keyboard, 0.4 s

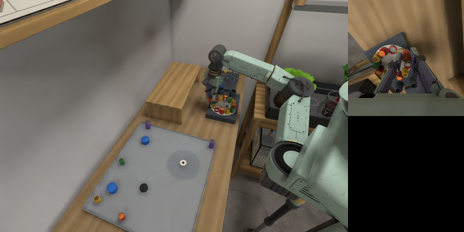R 188 635 779, 0 100 -1, -70 1 72, 20. Base. Camera 762, -2 71 70, 100 3 0

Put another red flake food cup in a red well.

> d36 f11 w43 e4 x5
